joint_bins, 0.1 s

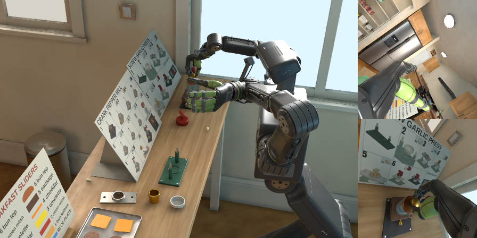R joints 81 94 -65 113 67 -81 53, 406 -507 162, 1 0 -100, 83 -56 1, 19, tips 14 30 124, 25 63 126, 6 65 125, -10 43 56, -22 42 51. L joints 9 147 53 140 -109 109 16, 320 251 536, 98 12 17, 13 -99 -9, 96, tips 15 12 123, 21 -106 124, 4 -106 125, -13 -107 122, -28 -104 102. Torso joints 396. Base. Camera 156 1522 1291, 13 -82 -56, -99 -16 1

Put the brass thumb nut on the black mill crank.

127 115 130 124 117 98 163 12 128 128 128 128 128 128 128 128 128 128 128 128 128 128 128 128 128 128 128 128 128 128 255 128 128 128 128 128 128 128 128 128 128 128 128 128 128 128 128 128 128 128
